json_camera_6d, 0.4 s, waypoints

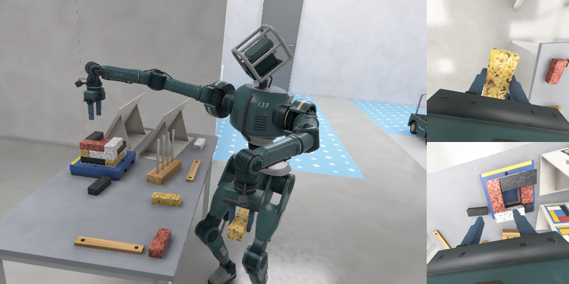R -544 -125 1545, -9 93 36, 12 -35 93, 63. L 81 248 1008, -8 93 37, -92 -21 33, 45. Base. Camera 794, 8 -93 -37
{"right": {"position": [-0.544, -0.125, 1.545], "rotation": [-0.988, -0.132, 0.081, 0.123, -0.351, 0.928], "gripper": 0.063}, "left": {"position": [0.081, 0.248, 1.008], "rotation": [-0.379, 0.314, -0.871, -0.922, -0.207, 0.327], "gripper": 0.045}, "base": [0.000, 0.000, 0.000]}

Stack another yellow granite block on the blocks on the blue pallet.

{"right": {"position": [-0.544, -0.126, 1.547], "rotation": [-0.988, -0.132, 0.081, 0.123, -0.350, 0.929], "gripper": 0.063}, "left": {"position": [0.081, 0.245, 1.008], "rotation": [-0.379, 0.314, -0.871, -0.922, -0.206, 0.327], "gripper": 0.035}, "base": [-0.012, -0.007, -0.121]}
